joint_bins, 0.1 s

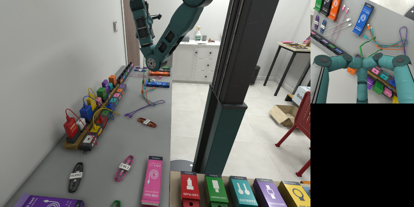R joints 31 26 138 -62 -108 -165, 300 -309 390, -7 -41 -91, 13 90 -42, 0, tips 0 -8 137, 8 4 137, -7 4 137. Torso joints 836. Base. Camera 210 721 580, 3 -85 -53, -100 -4 1

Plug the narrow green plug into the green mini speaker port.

128 128 128 128 128 128 0 128 128 128 128 128 128 128 128 128 128 128 128 128
